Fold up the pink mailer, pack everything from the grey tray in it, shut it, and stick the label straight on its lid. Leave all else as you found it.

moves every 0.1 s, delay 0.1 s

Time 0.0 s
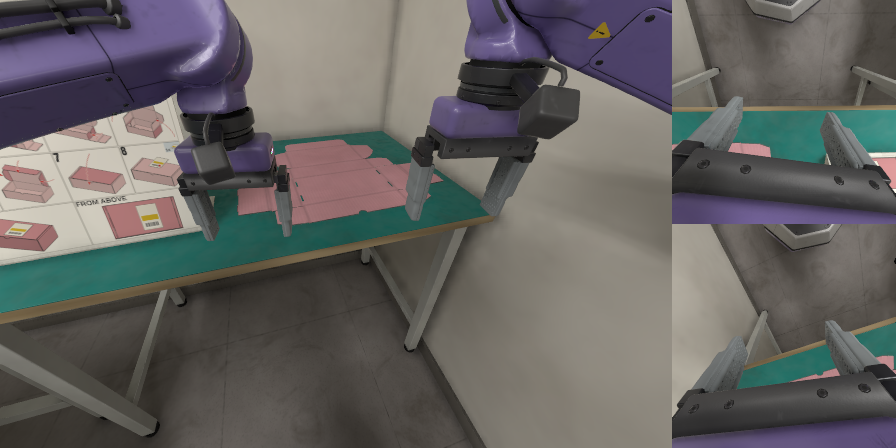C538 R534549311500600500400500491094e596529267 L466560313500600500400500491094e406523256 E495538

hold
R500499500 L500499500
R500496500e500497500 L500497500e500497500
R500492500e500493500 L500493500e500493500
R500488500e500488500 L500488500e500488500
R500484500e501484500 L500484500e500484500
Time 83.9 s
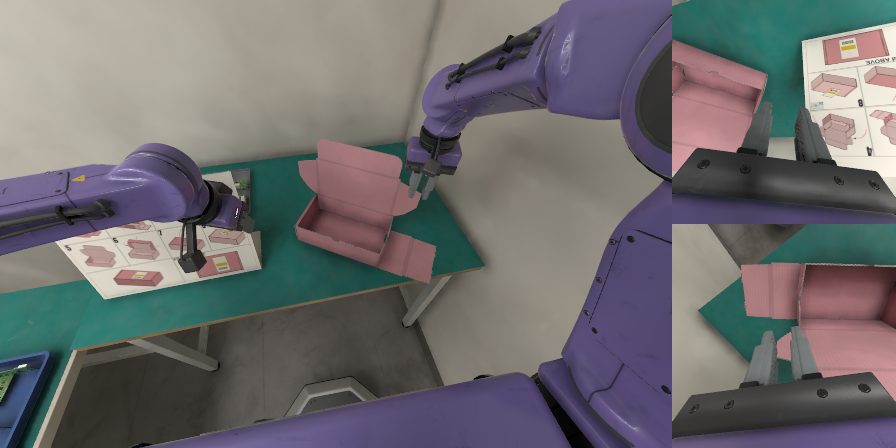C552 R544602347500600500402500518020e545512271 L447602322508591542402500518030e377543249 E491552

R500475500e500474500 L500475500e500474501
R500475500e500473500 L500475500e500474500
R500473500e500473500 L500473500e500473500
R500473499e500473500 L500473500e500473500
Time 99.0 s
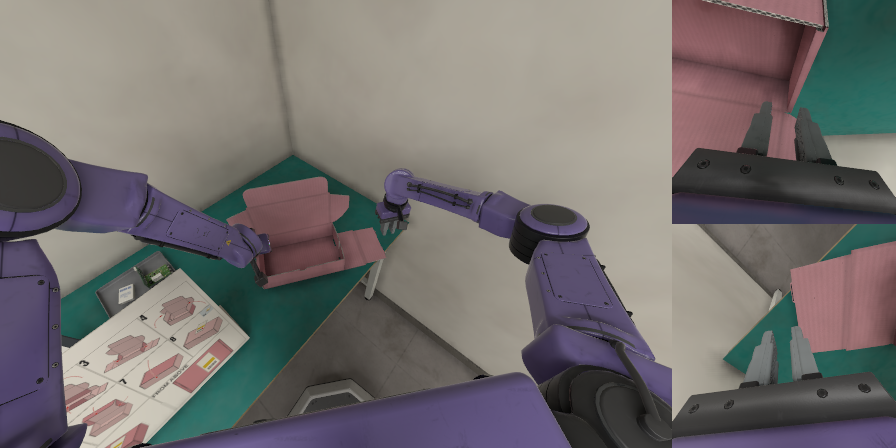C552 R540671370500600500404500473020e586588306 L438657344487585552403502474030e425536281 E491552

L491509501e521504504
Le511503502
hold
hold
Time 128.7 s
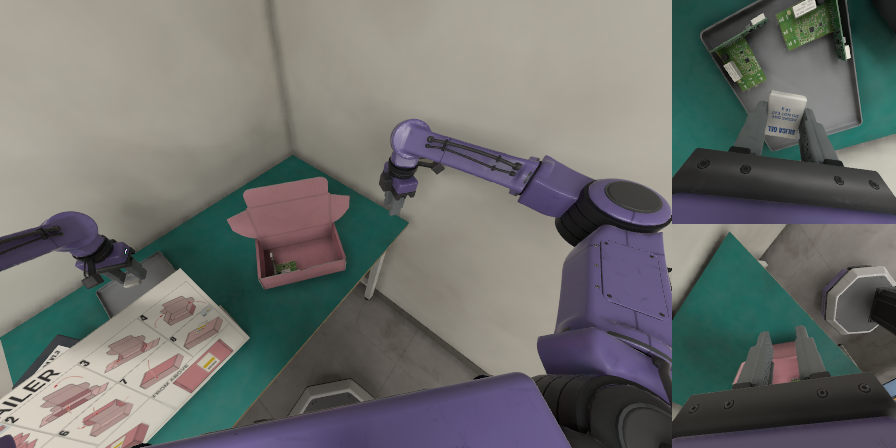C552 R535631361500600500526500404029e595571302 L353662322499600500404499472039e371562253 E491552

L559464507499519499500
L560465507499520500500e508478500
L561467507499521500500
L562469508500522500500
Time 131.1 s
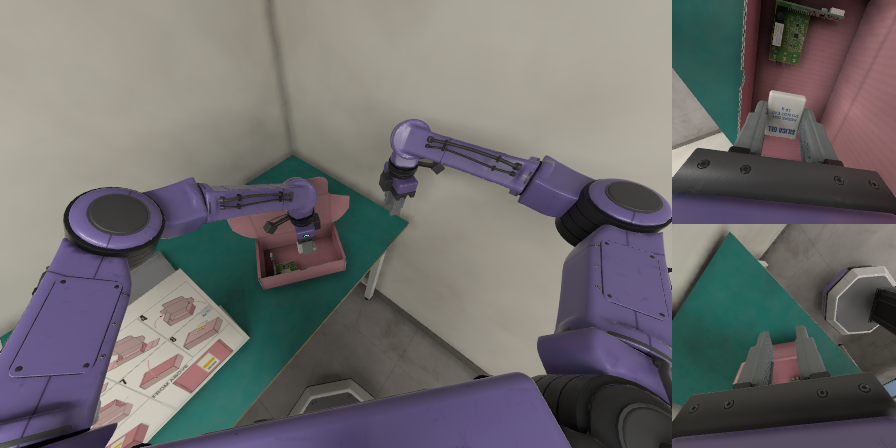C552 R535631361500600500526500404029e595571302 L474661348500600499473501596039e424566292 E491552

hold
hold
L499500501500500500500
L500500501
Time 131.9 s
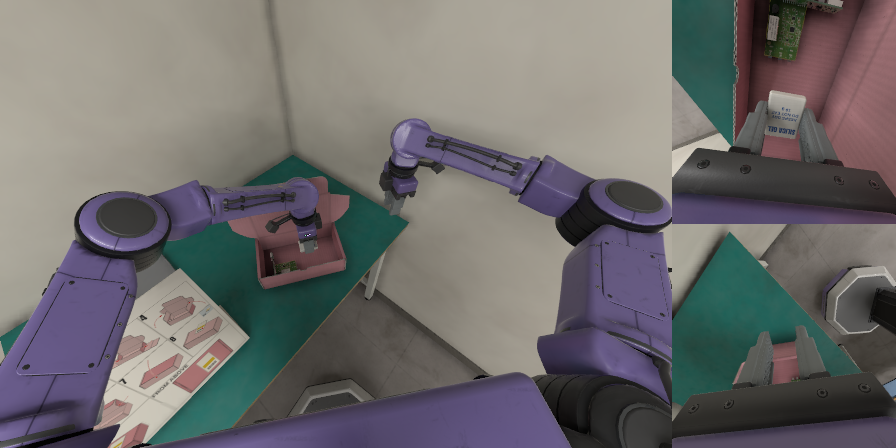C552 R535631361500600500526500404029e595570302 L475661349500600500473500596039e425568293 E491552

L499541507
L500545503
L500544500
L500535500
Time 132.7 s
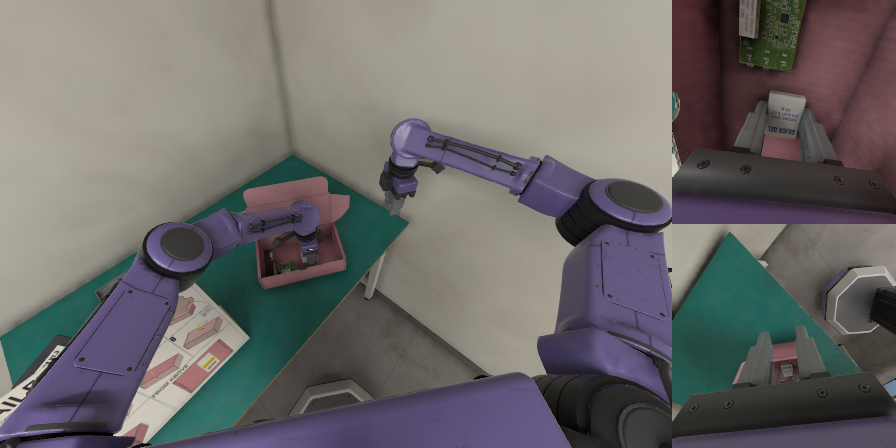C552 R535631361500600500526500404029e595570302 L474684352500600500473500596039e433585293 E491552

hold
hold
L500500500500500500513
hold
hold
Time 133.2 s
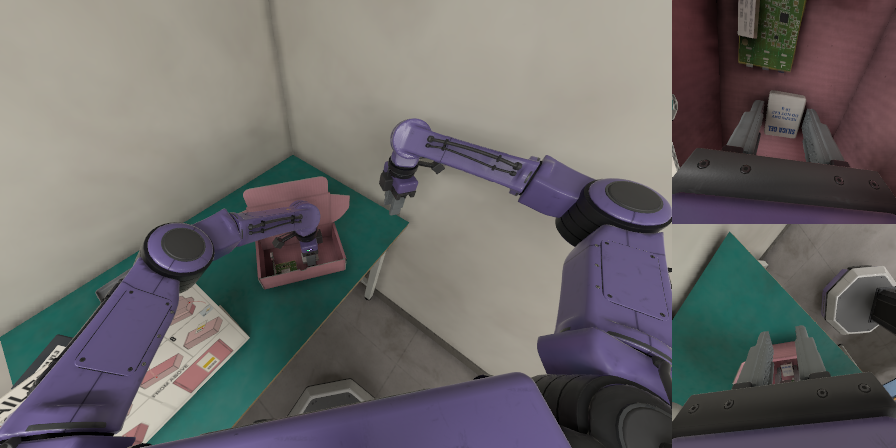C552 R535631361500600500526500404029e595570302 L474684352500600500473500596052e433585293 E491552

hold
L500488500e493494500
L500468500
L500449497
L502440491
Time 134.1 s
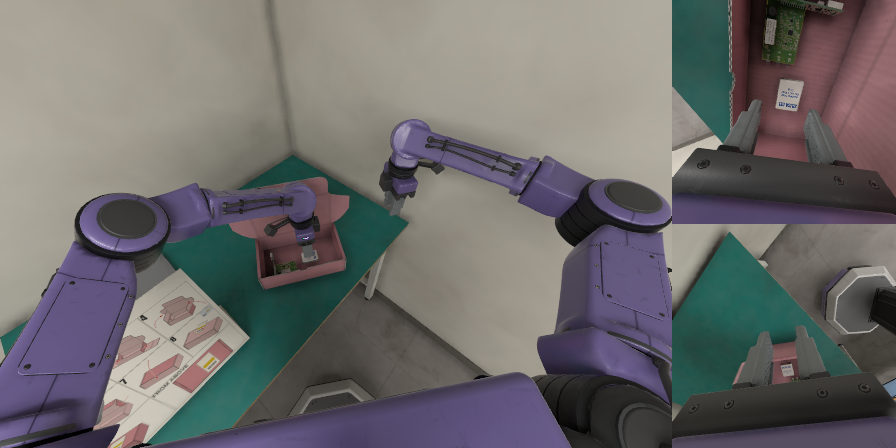C552 R535631361500600500526500404029e595571302 L472663348501600501474499597052e422567292 E491552

L436488472499500497500
L434491473499498498500
L433494475498495499500
L432497476497493501500e453493467
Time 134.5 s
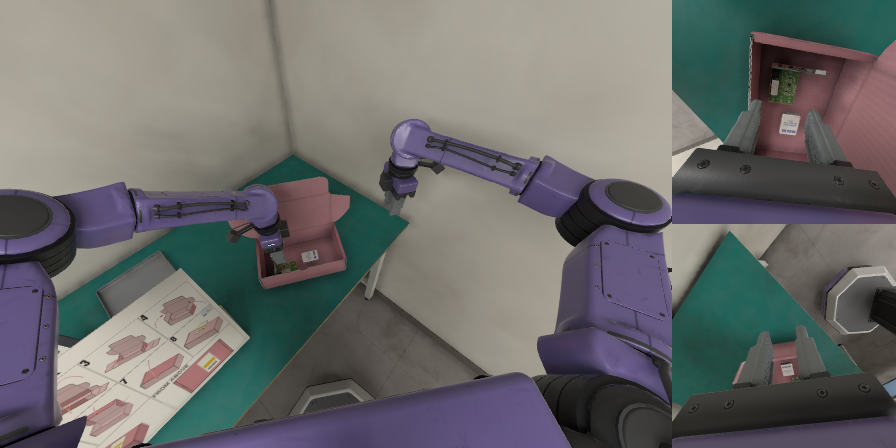C552 R536631361500600500526500404029e596571302 L455657340504600502476499597052e402559284 E491552

L431500477497490502500e458497467
L430502478496488502500e462500467
L430505479497485502500e466501467
L430507480496483503500e471502469
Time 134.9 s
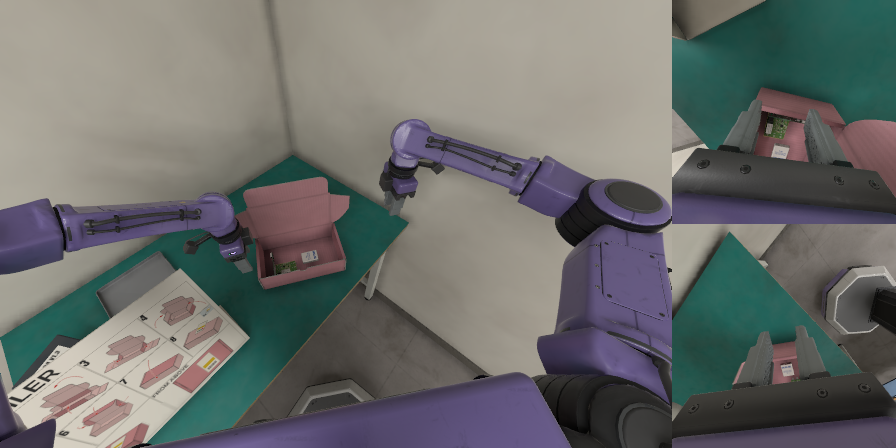C552 R535631361500600500526500404029e595571302 L429656331503600500466501594052e387557272 E491552

L430510480497482504500e474504470
L431511480497481504500e477505471
L432513479498480503500e477507469
L433515478499479502500
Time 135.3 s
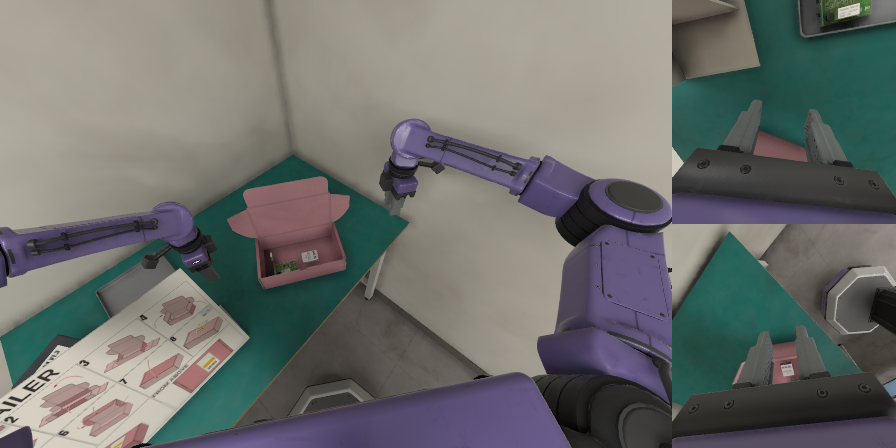C552 R535631361500600500526500404029e595571302 L406659325500600497448503585052e377558262 E491552

L434517476501480501500
L437519473503481501500
L450516476504485500500
L470510484
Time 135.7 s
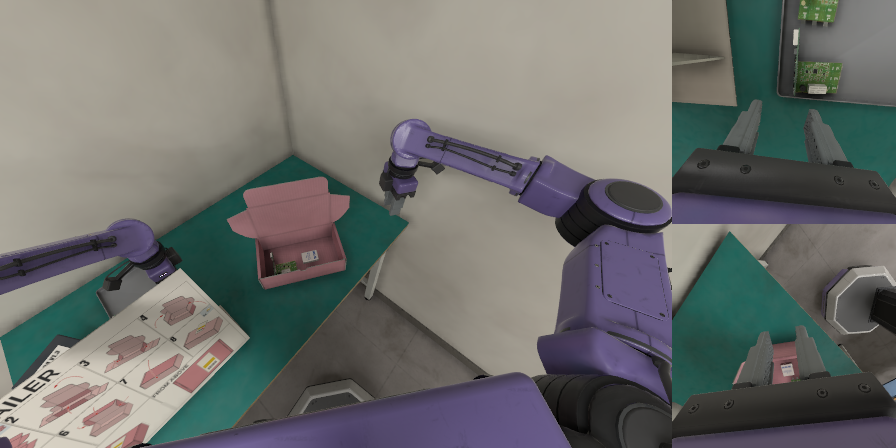C552 R536631361500600500526500404029e595571302 L383664317500600498429502571052e370562250 E491552

hold
hold
hold
hold
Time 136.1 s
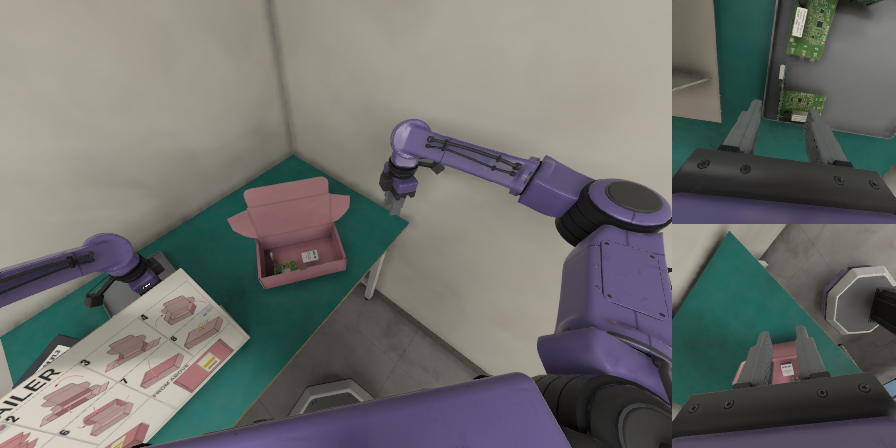C552 R536631361500600500526500404029e596571303 L376667313500600500424500565052e367564245 E491552

hold
L502515499500497500496e501507506
L504530498500495500500
L504540498500495500496
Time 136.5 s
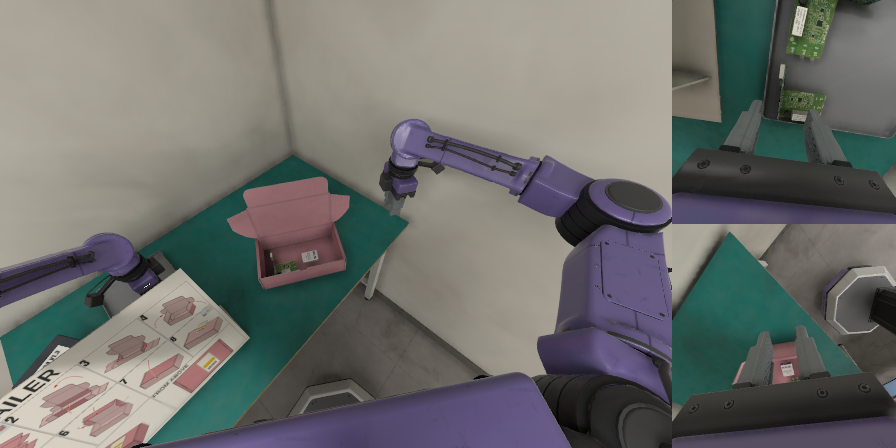C552 R536631361500600500526500404029e595571303 L376668313500600500424500565048e367564245 E491552

L503536500
L501524500500499500496
hold
L500503499500500500496
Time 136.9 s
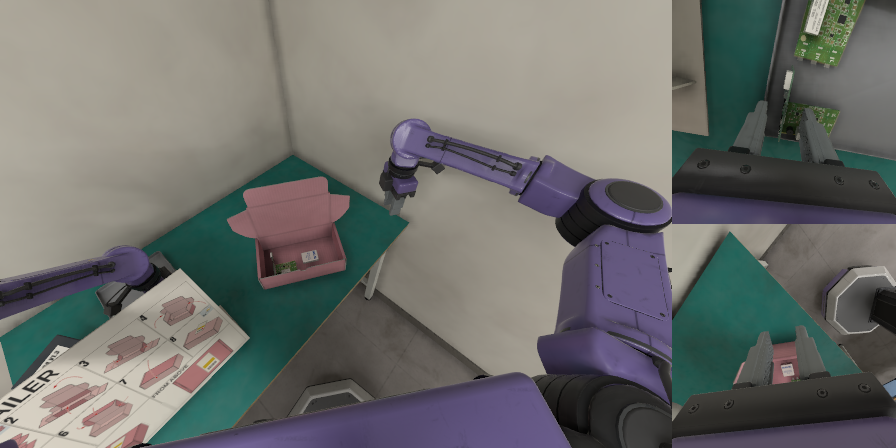C552 R535631361500600500526500404029e595570302 L377680312500600500421500561040e369568251 E491552

hold
L500500500500500500496
hold
L500500500500500500496
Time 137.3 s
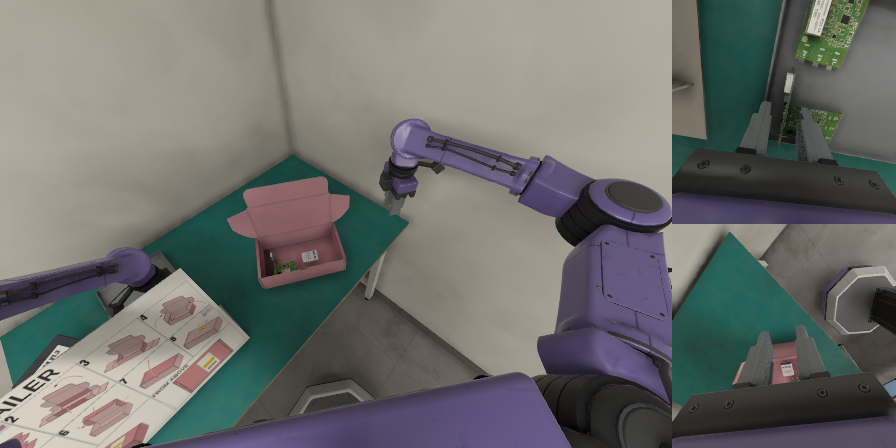C552 R535631361500600500526500404029e595571302 L377681313500600500421500561032e369568252 E491552

hold
L500499500500500500496
L500499500500500500472
hold
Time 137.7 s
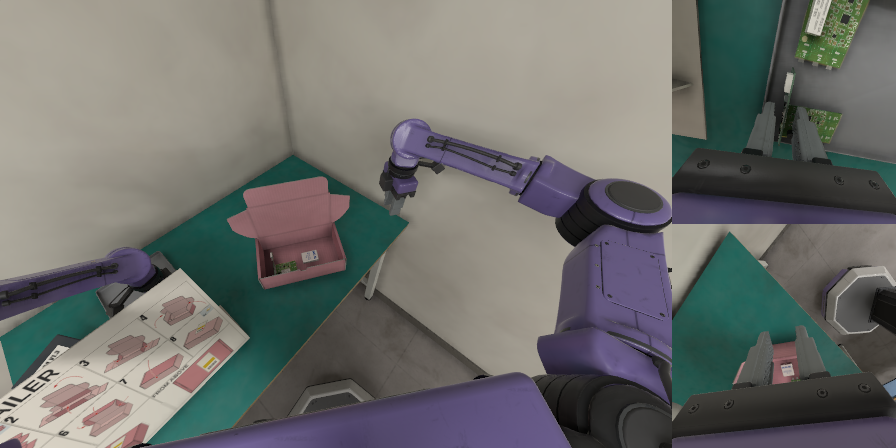C552 R535631361500600500526500404029e595571302 L377681312500600500421500561024e369568252 E491552

hold
hold
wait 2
L500483500
L502466501
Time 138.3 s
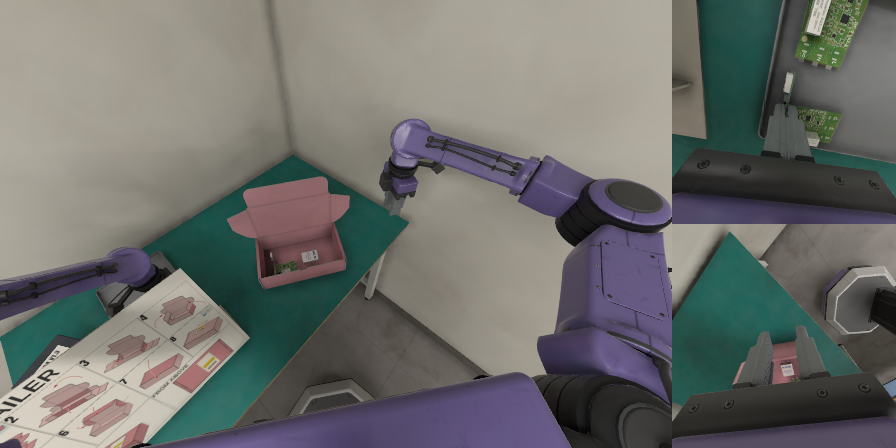C552 R535631361500600500526500404029e595571302 L377681313500600500421500561002e369568252 E491552

L512451510500501500500e497481486
L524448518500502500500
L534448526
L539449529499500501500
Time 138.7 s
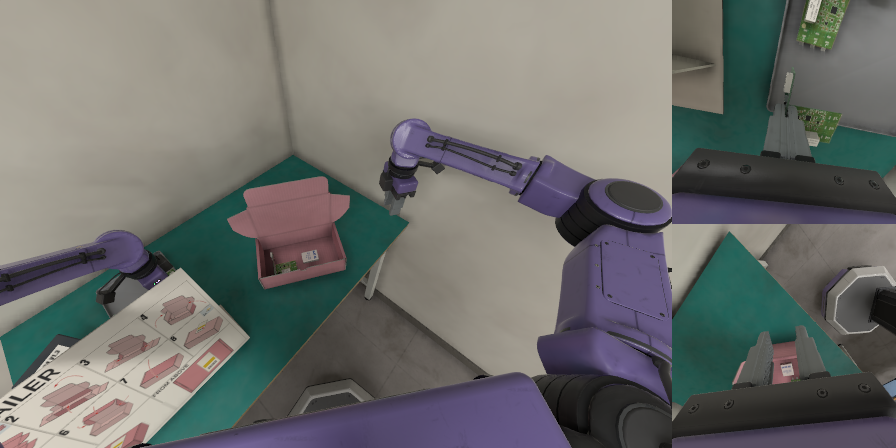C552 R536631361500600500526500404029e596571303 L382665316500600500422500562002e369563248 E491552

L541450529499497500500
L543451527499493500500e519474520
L545452525500489500500e520475519
L548455522500484500500
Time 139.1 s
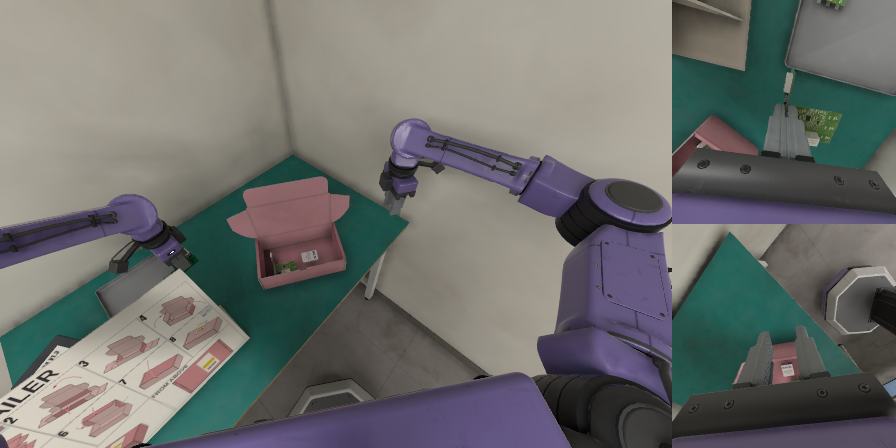C552 R535631361500600500526500404029e595570302 L395648326499600499419500559002e374554254 E491552

L553459521500478500500
L558466519500472499500
L562478517501467499500e538475526
L565492514501464499500e541481528
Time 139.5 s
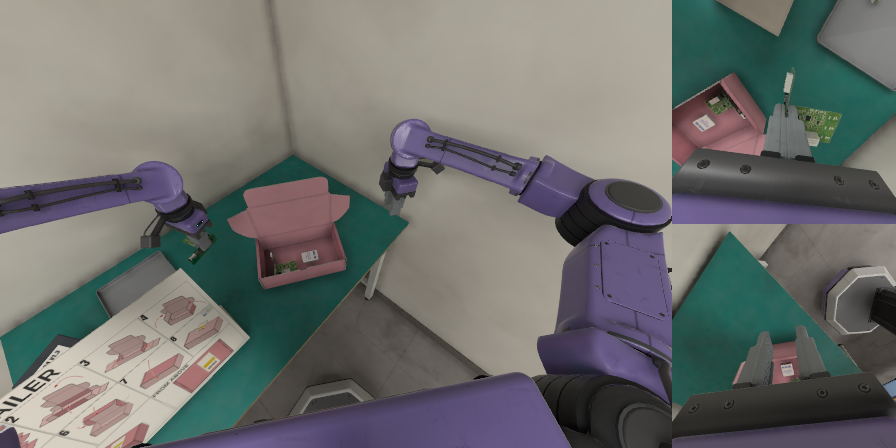C552 R535631361500600500526500404029e595571302 L413635333499600499406500535002e384544262 E491552

L566507513501465499500e544489532
L564518514501469499500e547497535
L561527516501475499500e548507536
L559533518501480499500e548515535
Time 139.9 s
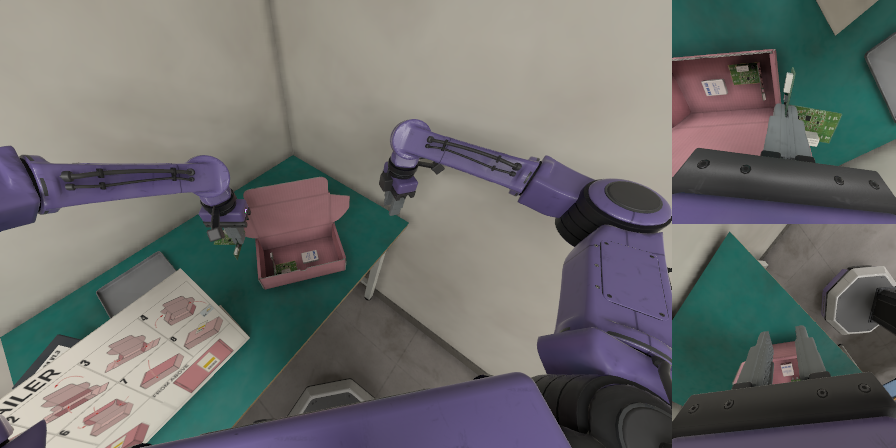C552 R535631361500600500526500404029e595571303 L435637338500600500400500496002e398540273 E491552

L557537521500485499500e548524534
L555538523501489500500e548530532
L553538525501491500500
L549536525501493500500
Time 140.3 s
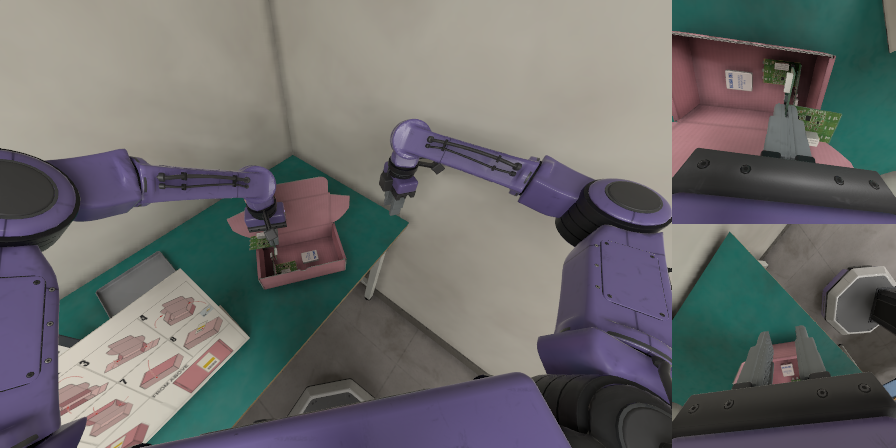C552 R535631361500600500526500404029e595571302 L454649345500600499402500478002e415546285 E491552

L534526518
L517514510
hold
hold
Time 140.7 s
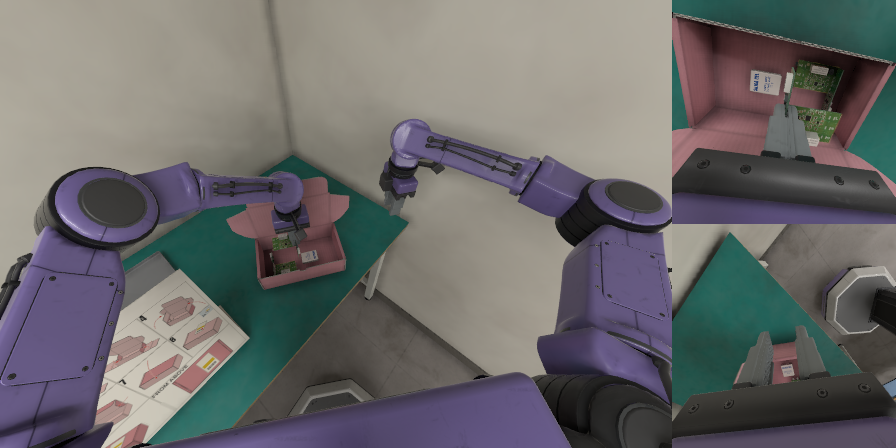C552 R535631361500600500526500404029e595571302 L465657350500600500404500473002e427556291 E491552

hold
hold
hold
L498510506
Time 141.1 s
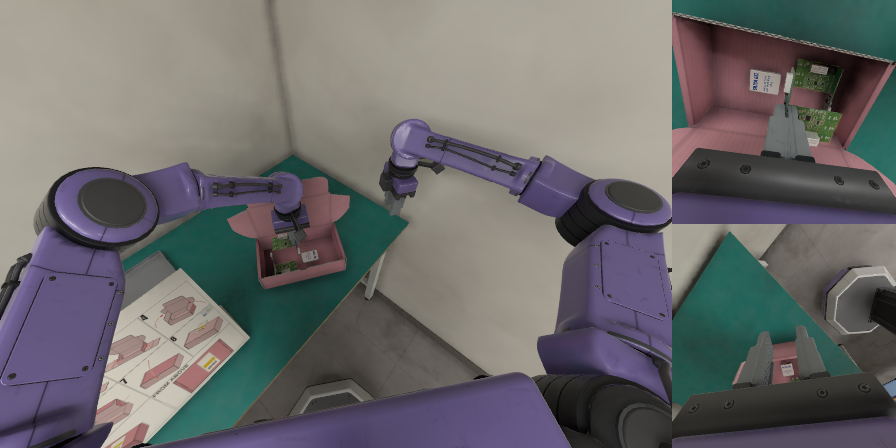C552 R535631361500600500526500404029e595571302 L465658350500600500404500473002e428557291 E491552

L496521511
L496534511
L498541507
L500545503
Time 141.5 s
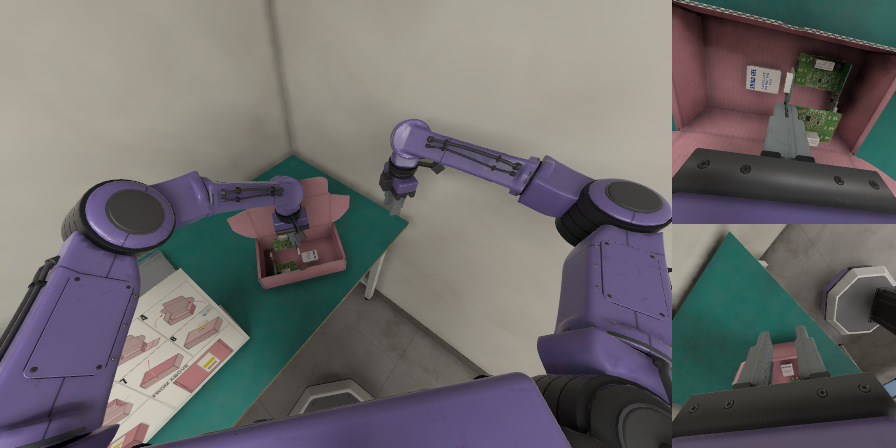C552 R535631361500600500526500404029e595571302 L464665353500600499404500474002e429562292 E491552

L500544500
L500535499e504528502
L500524499
L500512500
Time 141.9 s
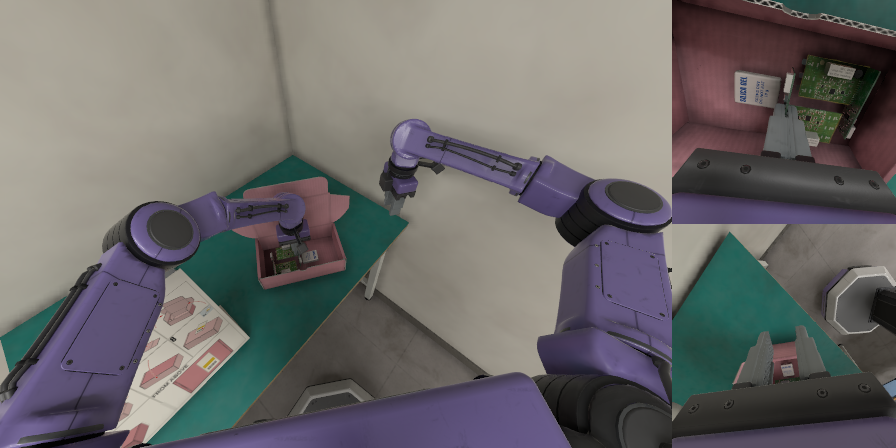C552 R535631361500600500526500404029e595571302 L464679353500600499404500474002e432574294 E491552

hold
hold
hold
hold
hold
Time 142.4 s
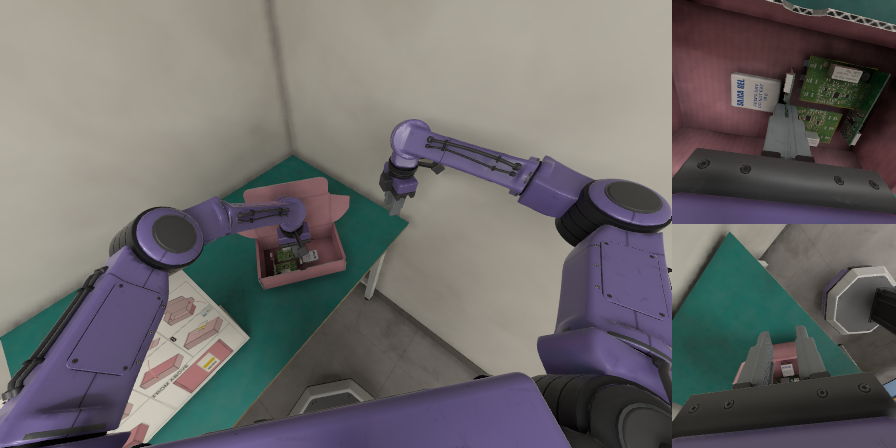C552 R535631361500600500526500404029e595571302 L464681354500600500404500474002e432576294 E491552

L500500500500500500518
hold
hold
hold
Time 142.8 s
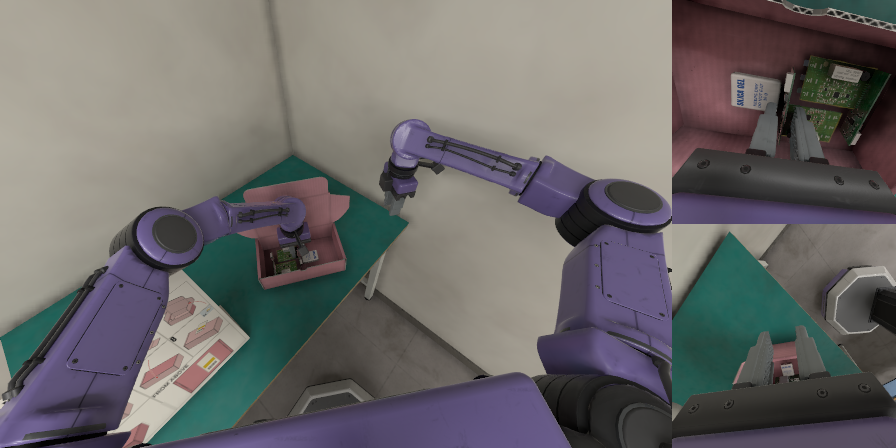C552 R535631361500600500526500404029e595571302 L464681354500600500404500474020e432576294 E491552

L500489499
L500470500
L500451496500501500500
L501442488500503500500
L494443478500508501500e478446488
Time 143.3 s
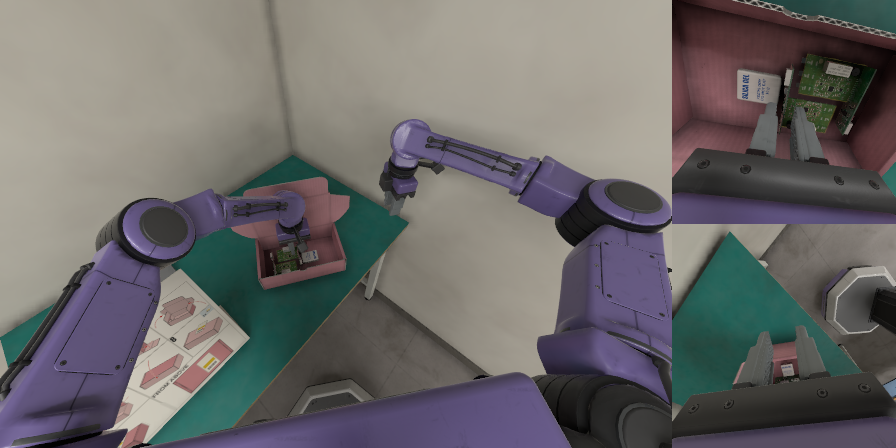C552 R535631361500600500526500404029e595571302 L464673353500600500404500474020e431570293 E491552

L482447473500513501500
L467452471500517501500
L457455472500518501500
L451459472500519501500
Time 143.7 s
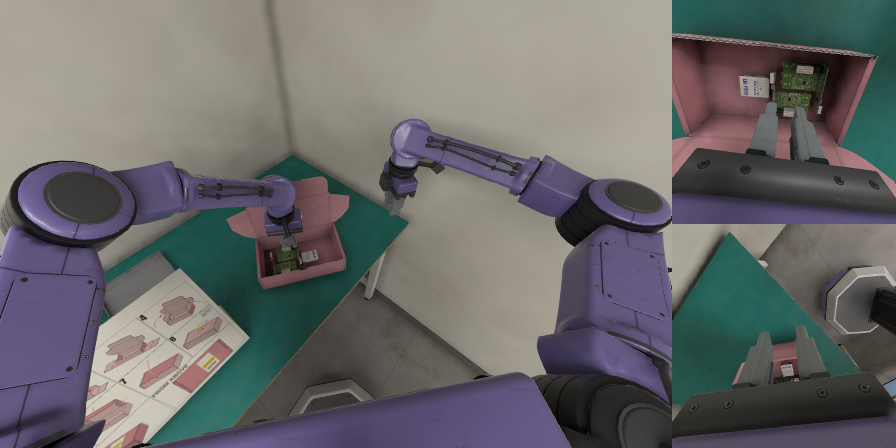C552 R535631361500600500526500404029e595571302 L460655346499600501401499486020e421551288 E491552

L449461473500520500500e448472465
L448464473499523500500e445481462
L446467474499525500500e444489460
L443471474499528500500e446495457
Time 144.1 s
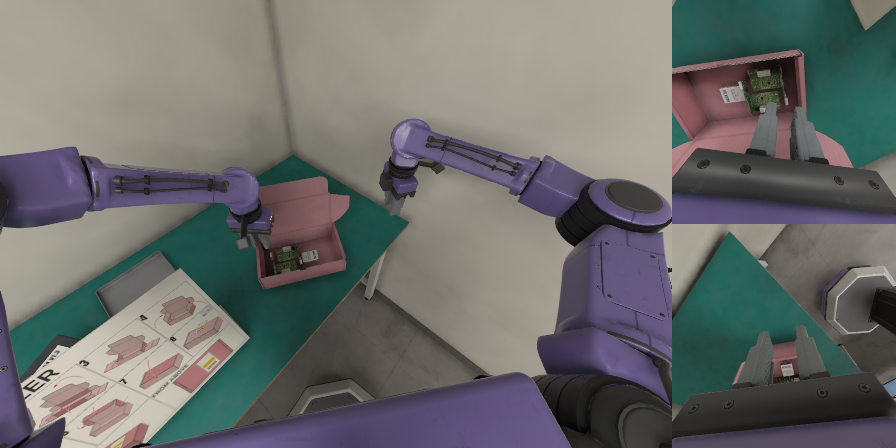C552 R535631361500600500526500404029e595571302 L443641337500600503400499509020e404540277 E491552

L441474474499531500500e448501455
L440478473498534500500e450508453
L439482473498536500500e453515452
L438488473498538500500e456522452
